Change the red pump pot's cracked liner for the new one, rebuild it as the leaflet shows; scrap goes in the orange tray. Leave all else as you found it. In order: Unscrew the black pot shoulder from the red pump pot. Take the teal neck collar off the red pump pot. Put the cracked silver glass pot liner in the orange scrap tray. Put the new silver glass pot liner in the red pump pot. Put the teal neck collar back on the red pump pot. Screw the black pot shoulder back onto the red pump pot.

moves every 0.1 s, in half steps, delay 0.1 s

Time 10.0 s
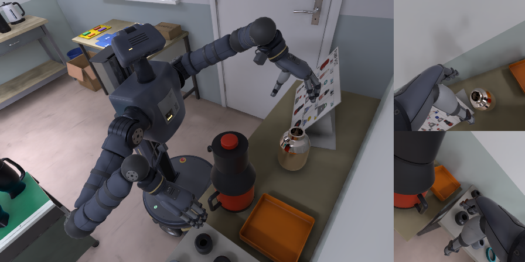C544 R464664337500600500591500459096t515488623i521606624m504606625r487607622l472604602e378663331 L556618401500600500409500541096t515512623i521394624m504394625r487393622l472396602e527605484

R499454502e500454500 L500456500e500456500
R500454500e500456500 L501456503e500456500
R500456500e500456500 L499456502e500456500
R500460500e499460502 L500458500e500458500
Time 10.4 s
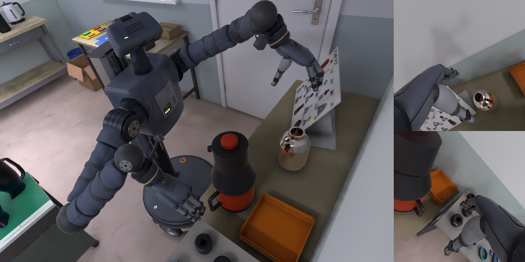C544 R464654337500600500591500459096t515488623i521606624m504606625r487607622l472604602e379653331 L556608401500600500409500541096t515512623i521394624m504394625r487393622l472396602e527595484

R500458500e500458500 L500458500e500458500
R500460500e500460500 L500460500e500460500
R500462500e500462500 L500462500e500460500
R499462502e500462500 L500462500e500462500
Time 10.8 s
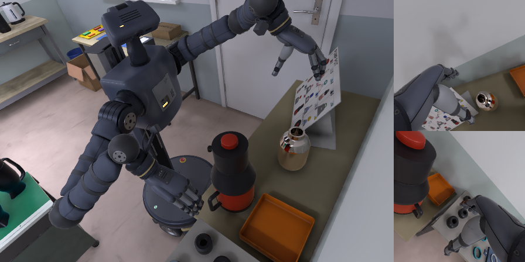C544 R464644337500600500591500459096t515488623i521606624m504606625r487607622l472604602e378642331 L556598401500600500409500541096t515512623i521394624m504394625r487393622l472396602e527584484

R499462502e500462500 L500462500e500462500
R500462500e500462500 L499462502e502462501
R500460500e500460500 L499458502e500460500
R500460500e500460500 L500460500e500460500
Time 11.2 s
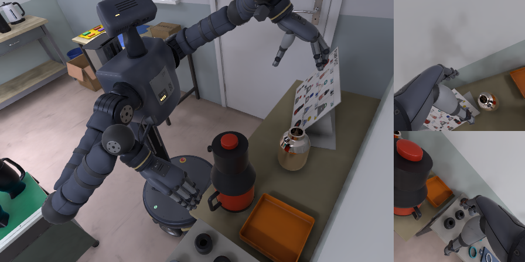C544 R464637337500600500591500459096t515488623i521606624m504606625r487607622l472604602e378636331 L556591401500600500409500541096t515512623i521394624m504394625r487393622l472396602e527578484

R500460500e500460500 L500460500e500460500
R500460500e500460500 L500460500e500460500
R500460500e500460500 L500460500e500460500
R500460500e500460500 L500460500e502460501
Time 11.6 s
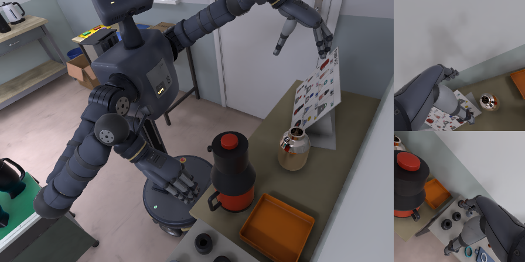C544 R464628337500600500591500459096t515488623i521606624m504606625r487607622l472604602e378627331 L556582401500600500409500541096t515512623i521394624m504394625r487393622l472396602e527569484

R500458500e500458500 L500458500e502458501
R499454502e500456500 L499456502e500456500
R499458502e500458500 L499458502e500458500
R500460500e500462500 L500460500e500460500
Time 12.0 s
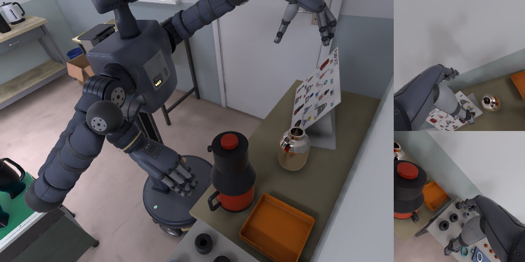C544 R464619337500600500591500459096t515488623i521606624m504606625r487607622l472604602e378618331 L556573401500600500409500541096t515512623i521394624m504394625r487393622l472396602e527560484

R500466500e499466502 L500466500e501462503
R500474500e498472504 L500474500e505468504
R500484500e498482504 L502484501e503480503
R500492500e499492502 L502492501
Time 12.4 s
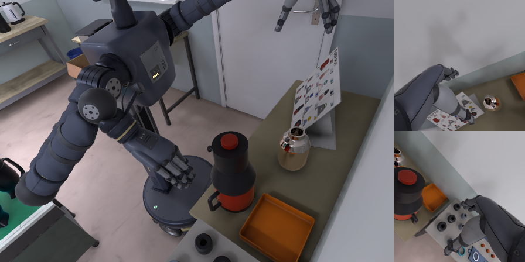C544 R464611337500600500591500459096t515488623i521606624m504606625r487607622l472604602e378610332 L556565401500600500409500541096t515512623i521394624m504394625r487393622l472396602e527551484

hold
hold
hold
hold
B500500496
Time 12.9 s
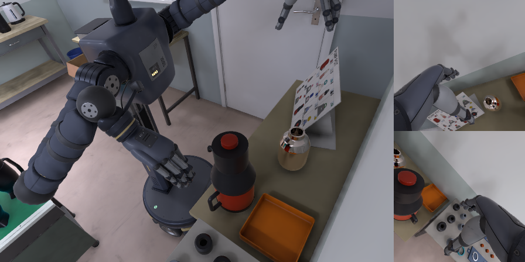C544 R464611337500600500591500459096t515488623i521606624m504606625r487607622l472604602e378610332 L556565401500600500409500541096t515512623i521394624m504394625r487393622l472396602e527551484

B500500483
B500500465
R496500498 L495498496 B500500449
B500500441
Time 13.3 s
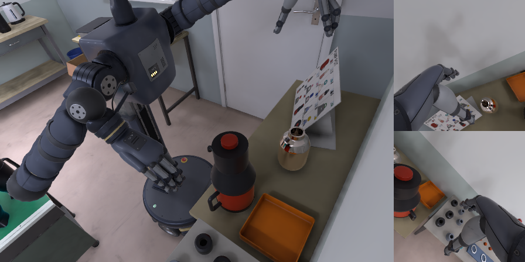C544 R456611334500600500588500453096t515488623i521606624m504606625r487607622l472604602e372609334 L552565392500600500412500547096t515512623i521394624m504394625r487393622l472396602e528551479

L493498495 B500500441
B500500449
B500500465
L506500507 B500500484
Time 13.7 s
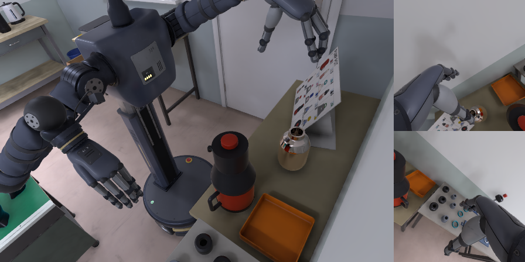C544 R432611329500600500579500438096t515488623i521606624m504606625r487607622l472604602e348610345 L536564369500600500421500562096t515512623i521394624m504394625r487393622l472396602e529551457

R506498502 L508500508
R506498502
L502500501
hold
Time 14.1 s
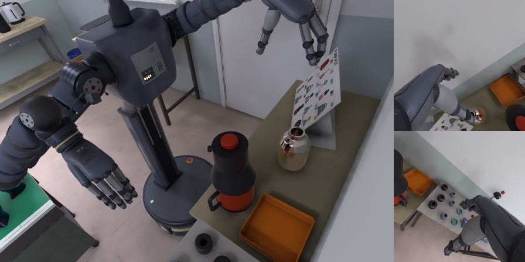C544 R432611329500600500579500438096t515488623i521606624m504606625r487607622l472604602e347609345 L537565369500600500422500562096t515512623i521394624m504394625r487393622l472396602e529551457

hold
R510514507503502497500t500503501i500499500m500499500r500498500l500499501 L490514502500504500500
R524530515508504492500t500512503i500494502m500497501 L483532504500510500500
R541548522514504487500t500506502i500497501m500498500 L473554506500514500500
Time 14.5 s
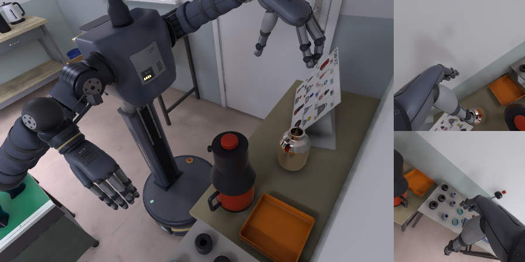C544 R434614330502600503578500437096t515492624i521604625m504605626r488605622l472603603e348611346 L535568369500600500424500565096t515512623i521394624m504394625r487393622l472396602e531553458

R551562529519506482500t500498499i500501500 L463568506500520500500
R556572531519508480500i500502499 L453580504500524500500
R559576534520508478500 L450586505500524500500e525548517
R563578536520508478500 L449588506500526500500e521546516
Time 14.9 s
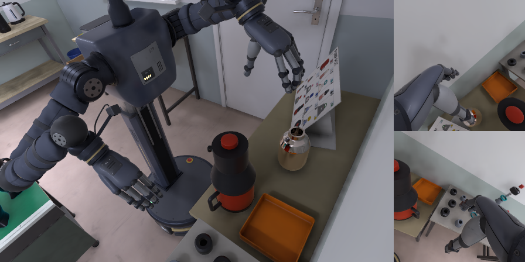C544 R445627336514598515575499434096t515491624i521603625m504604625r488605622l472603603e348617348 L527582370501600500433500575096t515512623i521394624m504394625r487393622l472396602e535560460

R563580536523508477500 L449588508499526502500e519548512
R563580536523510477500 L449590508501526503500e516552509
R563580536522510479500 L447590506502526501500e511548505
R562580533520508478500 L447588506500526500500
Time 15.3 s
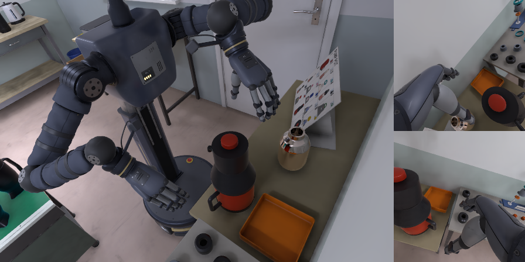C544 R459644345531591529570499429096t515490623i521604625m504604625r488605622l472603603e352630355 L516601372500600500449500586096t515512623i521394624m504394625r487393622l472396602e539570463

R561580535520508478500 L449586506500524500500
R557576534519508480500 L454580506500522500500
R550566530519508482500 L459570504500520500500
R536550522513506486500 L470552504499516502500
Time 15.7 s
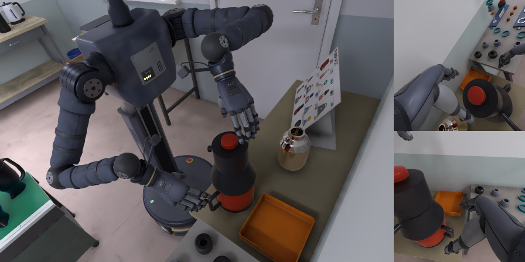C544 R473660352546580540566500425096t515490623i521604625m504604625r488605622l472603603e358646366 L505619373501600500465500594096t515512623i521394624m504394625r487393622l472396602e541581463

R524534515508504491500 L480534502499510502500
R513516506 L490516502500506500500
L496504500500502500500
L500500500
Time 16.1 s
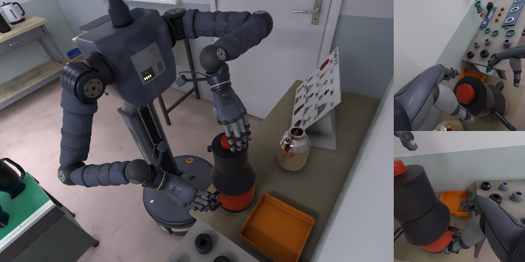C544 R478666355551574543564500423096t515490623i521604625m504604625r488605622l472603603e361652373 L501625373500600500471500596096t515512623i521394624m504394625r487393622l472396602e541586463

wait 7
Lt500503499i500496498m500498499
Lt500511495i500486493m500492496r500495498l500498499
Lt500518489i500481488m500485491r500487492l499493495
Lt500520485i500480486m500484489r500484489l498485488
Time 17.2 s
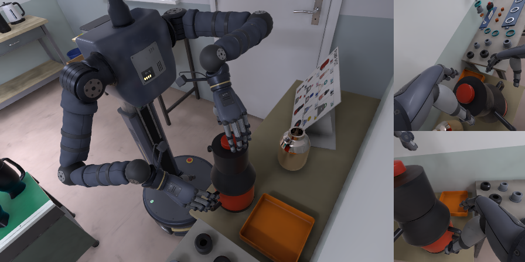C544 R477666355551574543564500423096t515490623i521604625m504604625r488605622l472603603e362652373 L501625373500600500471500596096t515519620i521389622m504389623r487390620l472395602e541586463

Lt500514488i500486488m500485488r500485488l498484485
Li500493492m500489491
Lr500492493
Lr500495496
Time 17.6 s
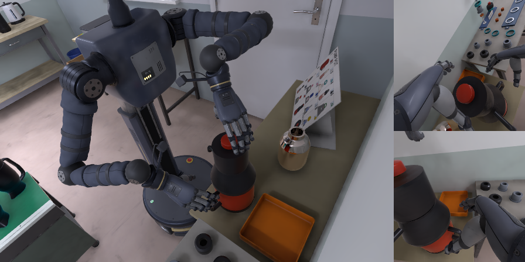C544 R477666355551574543564500423096t515490623i521604625m504604625r488605622l472603603e362652373 L501625373500600500471500596096t515536607i521371608m504371609r487373608l470380589e541586463

Ll499497496
hold
hold
Ll499497496
hold
hold
Ll499497496
hold
hold
Ll499497496
hold
hold
Ll499497496
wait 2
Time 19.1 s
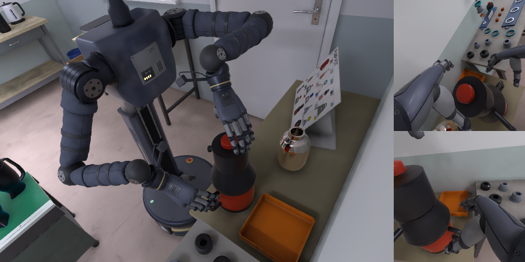C544 R477666355551574543564500423096t515490623i521604625m504604625r488605622l472603603e362652373 L501625373500600500471500596096t515536607i521371607m504369608r487369604l470377586e541586463

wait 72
L500512500t500498501i500501502m500502502r500501502l501502502
L500528500t500495505i500505505m500506505r500505504l502505505
L501538503r500505504
L501540503i500506505m500506505r500506505e499516502
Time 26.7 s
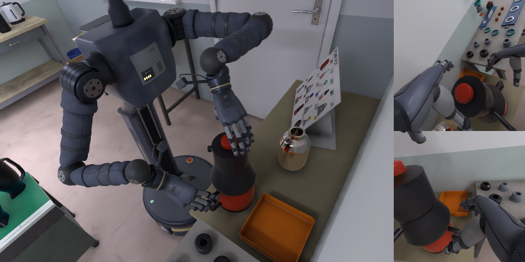C544 R477666355551574543564500423096t515490623i521604625m504604625r488605622l472603603e362652373 L501629373500600500471500596096t515533609i521373610m504373611r487372607l472383592e541589464

R499500502 L499542502t500497503i500505504m500505504r500504504e499516502
L500540500t500497502r500504503
L502536501t500497502
L502528501t500499500i500502501m500501500
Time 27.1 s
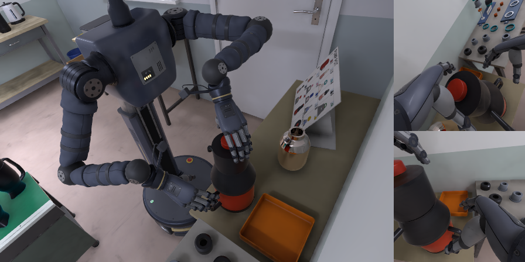C544 R477666355551574543564500423096t515490623i521604625m504604625r488605622l472603603e361651373 L501637373500600500471500596096t515529613i521379614m504378616r487377611l472385594e541592464

L502514501t500492504i500506503m500503501
R500500500 L499504502t500499500i500499500m500499500
Li500498499
Lt500499502i500503503m500504504r500504503l500505504
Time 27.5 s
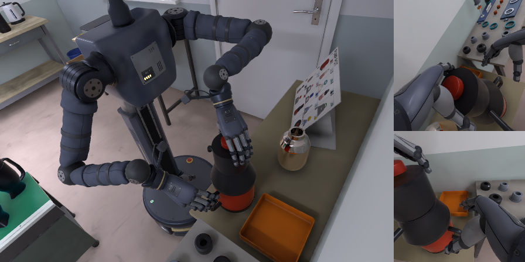C544 R477666355551574543564500423096t515490623i521604625m504604625r488605622l472603603e361651373 L502641374500600500471500596096t515524616i521382616m504380617r487378612l472385594e541594465

L500500500t500496503m500506504
Lt500495503i500506504m500507504r500504503l499505504
Li500502501m500506504r500504503l499508505
Li500501500m500506503r500504503l499507504
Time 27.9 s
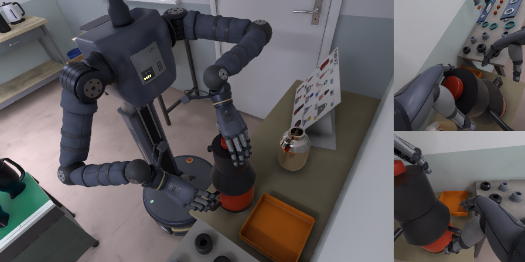C544 R477666355551574543564500423096t515490623i521604625m504604625r488605622l472603603e361651373 L502641373500600500471500596096t515522618i521383618m504385621r488383615l472393600e541594465

Lt500498501m500506503r500505503
Lt500498501m500501500r500505503l500505503
Lt500497502m500501500r500505503l500501500
Lt500496503r500504503
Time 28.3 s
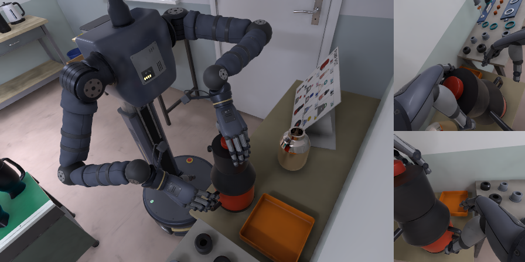C544 R477666355551574543564500423096t515490623i521604625m504604625r488605622l472603603e361651373 L502641373500600500471500596096t515519619i521384618m504388623r488388618l472402605e541594464

Lt500496503r500505502l500498499
Li500501501r500501501l500491495
Lt501476505i500512505m500508502r500502500l500493496
Lt502452504i499524507m500516502r500505501l500497498
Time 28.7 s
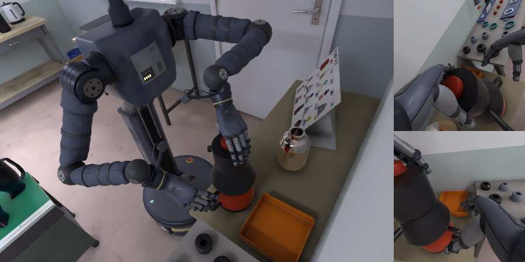C544 R477666355551574543564500423096t515490623i521604625m504604625r488605622l472603603e361651373 L502641374500600500471500596096t515519620i521383618m504387622r488392621l472399604e541594465

Lt503435497i499534507m500522502r500507502
Lt503442496m500523502r501511502
Li499531506m500524502
Lr501511503
Lr501502501
hold
Lr501510502
Lt502445495r501512503
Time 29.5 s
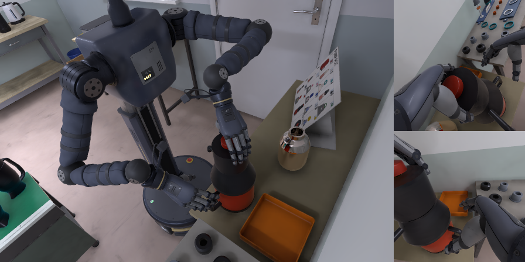C544 R477666355551574543564500423096t515490623i521604625m504604625r488605622l472603603e361651373 L502640374500600500472500596096t516508623i521386618m504387622r487391621l472396602e541594465

hold
hold
Lt499446495r502513503
hold
hold
hold
Lt498447495i499534507m501526502
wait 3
L502494496t497447495
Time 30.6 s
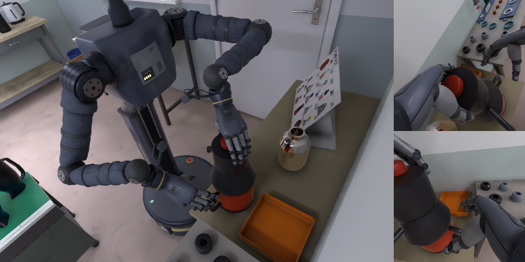C544 R477666355551574543564500423096t515490623i521604625m504604625r488605622l472603603e361651373 L501640374500600501471499596096t517507623i521385618m504386622r487392621l472396602e541594464

L502486496
L502480496
L501472498t496447495i500534507m501527502r503512503
L501468503
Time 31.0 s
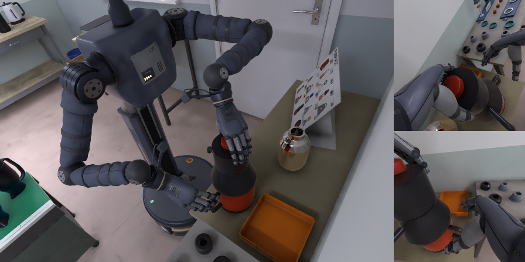C544 R478666354551574543564500423096t515490623i521604625m504604625r488605622l472603603e361651373 L502639373500600501471499596096t516507623i521386618m504386622r487392621l472396602e541593464

L502470510
L512468523t497448495m501527503r502511502
L522476536
L531484550e519492556
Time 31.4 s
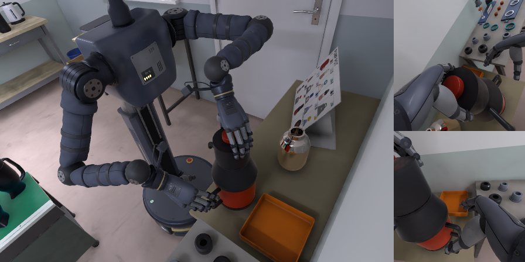C544 R477666354551574543564500423096t515490623i521604625m504604625r488605622l472603603e361651373 L504634376500600500471500596096t515507623i522386618m505386622r488391621l472396602e542591466

L536492563r502515503e520494570
L538492564e518492573
L535492561e513498571
L528494547e507500555
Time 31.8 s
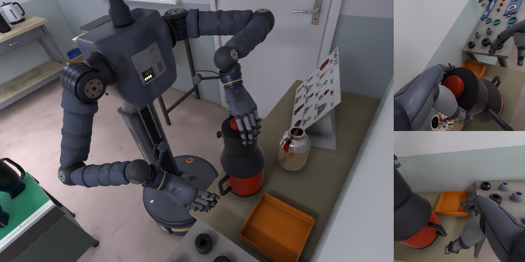C544 R478666355551574543564500423096t515490623i521604625m504604625r488605622l472603603e361652373 L512634389500600500471500596096t514507623i522386618m505386622r488391621l472396602e546591480

L517498531e503500538
Re502506505 L507504518t499449496i498534507m500528503e501502522
L503506508e500502509
L501510503e499504502
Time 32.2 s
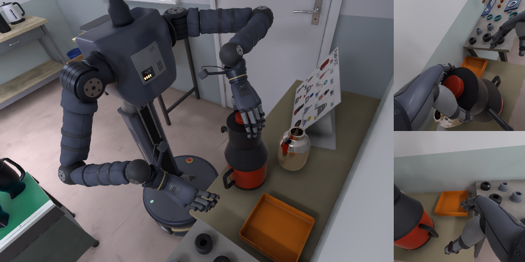C544 R478666355551574543564500423096t515490623i521604625m504604625r488605622l472603603e362651374 L515636395500600500471500596096t514507623i522386618m504386623r488391621l472396602e547591490

L500508500498498499500e499506502
L497508501e499508502
L497514503t499462500i498526507m500521503r501511503e499508502
L497508501t499487502i499508504m500507502r501504501
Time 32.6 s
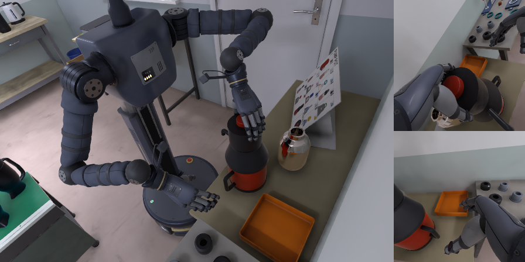C544 R478666355551574543564500423096t515490623i521604625m504604625r488605622l472603603e362652374 L516640395500600500470500596096t514507623i522386618m504386623r488391621l472396602e547593490

Lt500501500i500499500m500499500r500499500l500499500
L497508501500500500500t500502500i500499499m501498499r501498499l500498499
Lt500502500i500499498m500497497r501497498l500496498
Lt501502500i500498497m500497496r501496497l500496497
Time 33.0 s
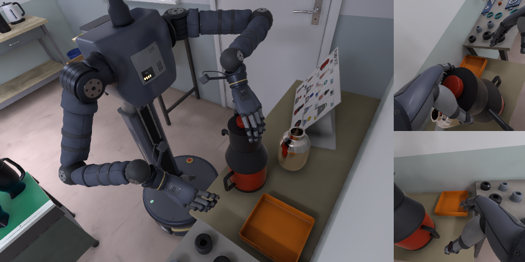C544 R477666355551574543564500423096t515490623i521604625m504604625r488605622l472603603e362652374 L516640394500600500470500596096t513512623i521382617m504383622r487389620l472395602e547593490

Lt501511496i500489491m500491491r501493494l500490492
L498502506t502519488i500488489m500489489r501488490l499487489
Lt501516490i500490491m500491490r501489491l499489491
Lt498506495i500497498m500499499l499495495
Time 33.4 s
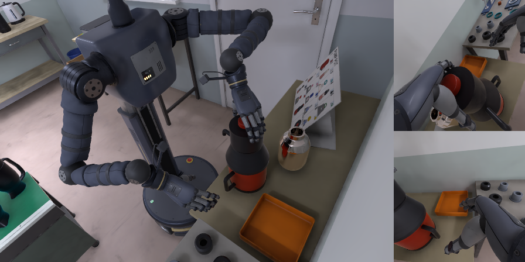C544 R477666355551574543564500423096t515490623i521604625m504604625r488605622l472603603e362652374 L515640395500600500470500596096t515526616i521371607m504373611r488378611l472385594e547594490

Lt500499500i500502503m500505505r499501501l500499499
L500502500i500505505m500507507r499504504
Li500506505
Li500507506r500502502
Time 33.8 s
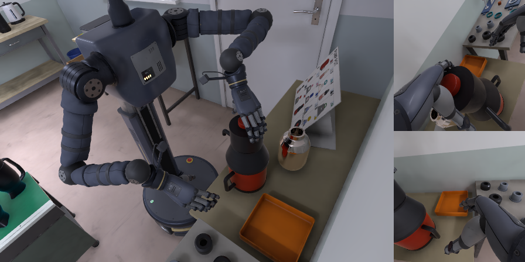C544 R477666355551574543564500423096t515490623i521604625m504604625r488605622l472603603e362652374 L515640395500600500470500596096t515528614i521372609m504376615r487377611l472382592e547594490

Li500506505m500503501
hold
Lm500503501
Li499504502
hold
Li499504503
Lm500503501
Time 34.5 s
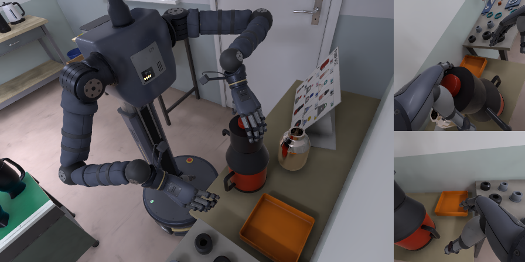C544 R477666355551574543564500423096t515490623i521604625m504604625r488605622l472603603e362652374 L515640395500600500470500596096t515527614i521378614m504378616r487378612l472382592e547594490

Li500504503
hold
Li500505502
hold
hold
Lm501501500
hold
Lm501500500
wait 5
Lm499500500
Li499503502
hold
hold
hold
hold
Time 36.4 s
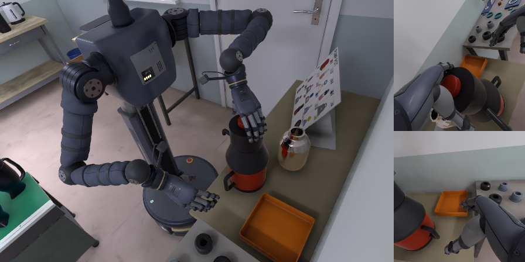C544 R477666355551574543564500423096t515490623i521604625m504604625r488605622l472603603e362652374 L515640395500600500470500596096t515527614i521380614m504379616r487378612l472382592e547594490

hold
Li500504501
hold
Lm501500500
hold
hold
hold
Li499503502
hold
Li499503502
hold
hold
hold
Li500503502
hold
hold
hold
Lm499500500
hold
hold
hold
hold
hold
Li499504502
hold
hold
Li500504502
hold
hold
hold
hold
hold
hold
hold
hold
hold
hold
hold
hold
hold
Li499504502
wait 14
Li500503502
hold
hold
Li500504502
hold
hold
hold
hold
hold
Li499504501
hold
hold
hold
hold
hold
Li500503502
hold
hold
Li499503502
hold
hold
hold
Li500503502
hold
hold
hold
hold
hold
hold
hold
hold
hold
Li500504502
hold
hold
hold
hold
R505510509 L506486496
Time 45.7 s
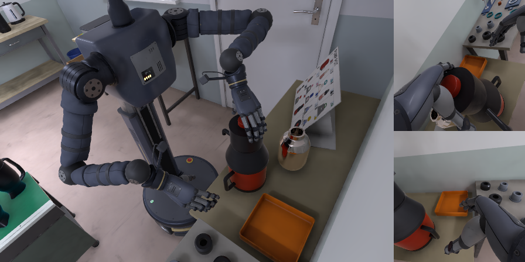C544 R477666355551574543564500423096t515490623i521604625m504604625r488605622l472603603e362652374 L515640395500600500470500596096t515527614i521379615m504379616r487378612l472382592e547594490

R512520518 L511468490
R517534531 L508442491i499502501
R522544540 L503422499t500497502i500504502m500504503r500505503l500504503
R528556547500502500500 L495406511504504500500t500488507i500510507m500512508r500513508l500511509
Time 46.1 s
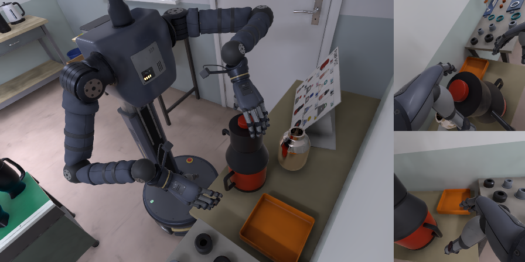C544 R481673361551574543564500423096t515490623i521604625m504604625r488605622l472603603e364656379 L517630394500600500470500595096t515527614i521383617m504379616r487379613l472383593e547588489

R531560550 L490400524511506500500t500488507i500510507m500512508r500513508e500434500
R529554549 L484404537516508503500i500511506m500512506r500512506l500510507
R524546541 L479416550521510502500t500495503i500515504m500513503r500512503l501510506
R516534529 L473454562525514502500t500496502i500513502m500512501r500511501l501509505
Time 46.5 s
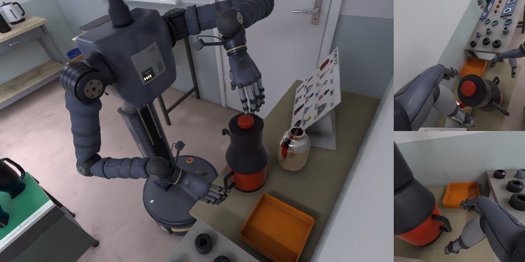C544 R486683370552574543564500423096t515490623i521604625m504604625r488605622l472603603e368660388 L514612400499600509475491596096t515516621i521395624m504393625r487393621l472395602e547578489

R509522519 L471496572529518504500t500491503i500511500m500512500r500513500
R505510509 L469534576533518505500t500488502i500507499m500511500r500511500l500504502
L467556575531516505500i500503499m500505500r500505500l500507503
R500500500 L469570572530516502500t500490500i500502500m500504500r500503500
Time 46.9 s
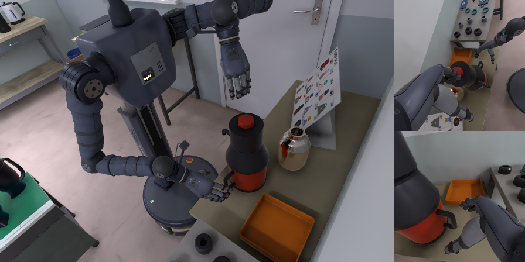C544 R488687373552574542564500423096t515490623i521604625m504604625r488605622l472603603e370662392 L507614418500595532489468594079t515503625i521410625m504409625r488409622l472404607e547575493

R500500500 L471576568529516504500t500494501i500504501m500502500e502520512
L474580561527514503500t501476500i500514500m500508499
L476586555523512503500t500497500i500502500m500501500
L479592550519510502500t501482499i500507500m500505500
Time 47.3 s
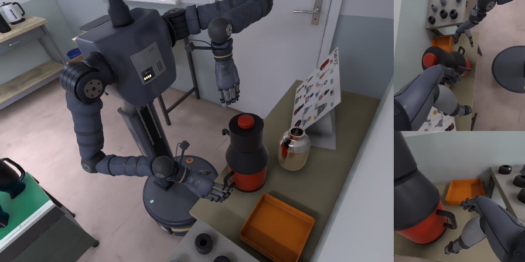C544 R488687373552574542564500423096t515490623i521604625m504604625r488605622l472603603e370662392 L502629431502588548498452588057t515488625i521418626m504414625r488410621l473409608e547579495

L482596542517510501500t499509499i500492500m500496501
L485598535514508502500
L487598529512506503500
L489592526510506502500
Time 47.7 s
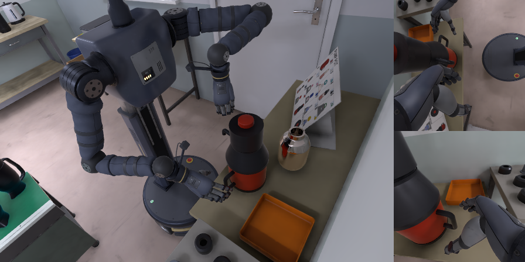C544 R488687373552574542564500423096t515490623i521604625m504604625r488605622l472603603e370662392 L499649440504581558504442581066t515493625i521412626m504411626r488410621l473409608e547590495

L491584520508506501500
L492562514504504500500e495528496
L496540509503502499500
L498518506
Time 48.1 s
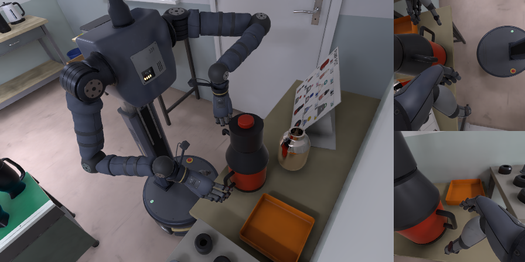C544 R489687373552574542564500423096t515490623i521604625m504604625r488605622l472603603e370662392 L497665444506578562507437578069t514495624i521411625m504410626r488410621l473409608e546599495

hold
L500500500
hold
hold
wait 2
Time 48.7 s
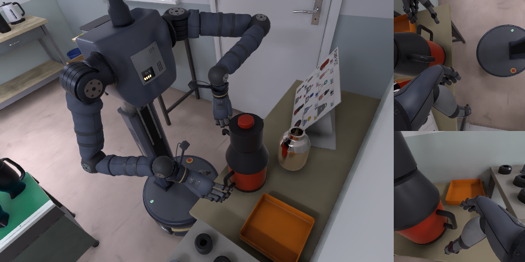C544 R488687373552574542564500423096t515490623i521604625m504604625r488605622l472603603e370662392 L497666445506578563507437577069t514495624i521411625m504410626r488410621l473409608e546600495

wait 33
R501502503t500502501i500499501m500497500r500497500l500498501
R506512511t500503501i500497501 L498500490
R511524520l500498501 L498500480
R516534529 L499500473
R519538532 L499500473500498500500
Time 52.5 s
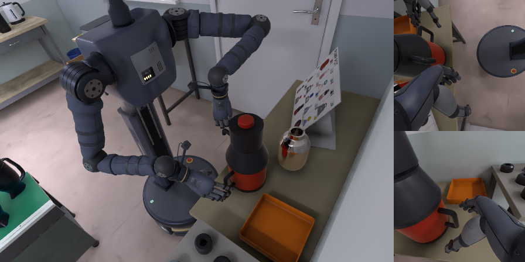C544 R490690375552574542564500423094t515492624i521601625m504601625r488602622l472601604e372663394 L497666443506578563508437577069t514495624i521411625m504410626r488410621l473409608e546600493

R518534529 L492500477
R512526523500498500500 L489500480500496500500
R506514511 L484500482500494500500
L483500484500492500500
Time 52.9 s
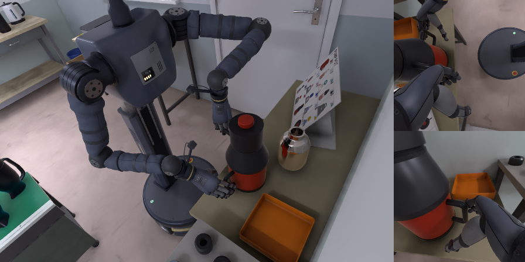C544 R493697381551574543564500423093t515493624i521601626m504601625r488602622l472601604e375664399 L495666437505578563506437577069t514495624i521411625m504410626r488410621l473409608e545602486

L483500484500492500500
L483500484500492500500
L482500481500492500500
Ri500498501 L483498479500492500500r500497500
